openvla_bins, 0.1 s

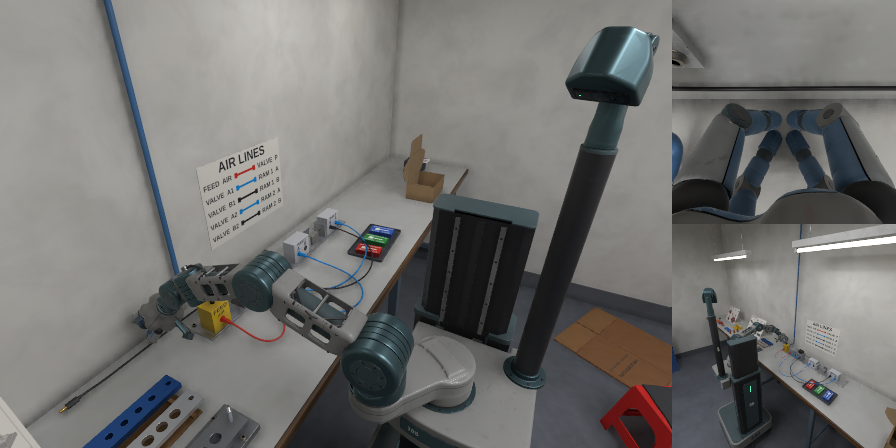R -533 294 1070, -58 51 64, -81 -24 -54, 14, tips 0 -17 157, 18 0 158, 0 16 158, -16 0 158. Base. Camera 822, -1 -88 -47

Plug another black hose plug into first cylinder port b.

126 132 132 128 128 128 8 128 129 128 127 128 128 128 127 128 129 128 128 128 128 128
